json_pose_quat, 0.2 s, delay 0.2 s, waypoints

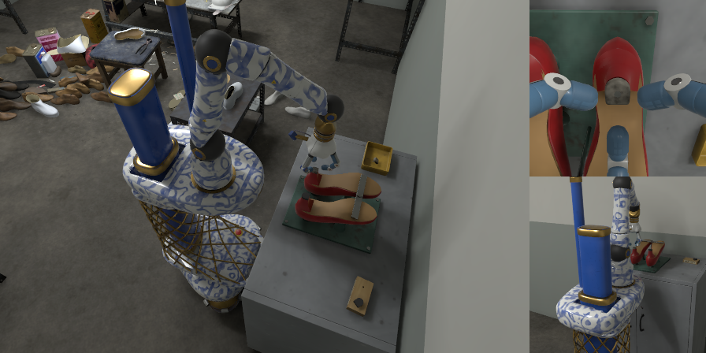R 402 81 149, -1 0 -100, 50 87 0, 34, tips 0 -25 132, 22 12 133, -22 13 132. Base. Camera 452 -600 986, -19 56 -81, 94 34 2
{"arm": {"position": [0.402, 0.081, 0.149], "rotation": [0.003, -0.259, -0.966, 0.001], "gripper": 0.034, "thumb": [0.000, -0.025, 0.132], "index": [0.022, 0.012, 0.133], "middle": [-0.022, 0.013, 0.132]}, "base": [0.000, 0.000, 0.000]}

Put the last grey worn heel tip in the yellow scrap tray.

{"arm": {"position": [0.402, 0.081, 0.132], "rotation": [0.006, -0.260, -0.966, 0.000]}, "base": [0.000, 0.000, -0.001]}
